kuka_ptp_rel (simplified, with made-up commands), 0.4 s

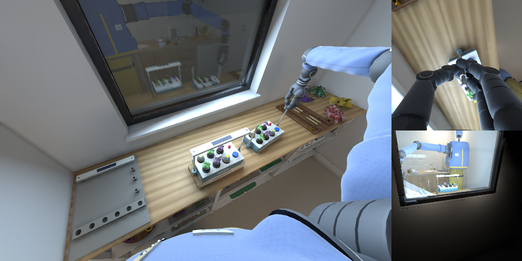R joints 102 57 -129 49 -71 23 -87, 792 -863 255, 0 0 -100, -99 15 0, 0, tips 0 -4 176, 15 7 177, -15 6 177. Torso joints 932. Base. Camera 136 -28 887, 66 -14 -74, -21 -98 -1

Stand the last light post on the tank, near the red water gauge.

PTP_REL {A1 -0.59, A2 -0.18, A3 0.10, A4 -0.40, A5 0.39, A6 0.17, A7 0.00}
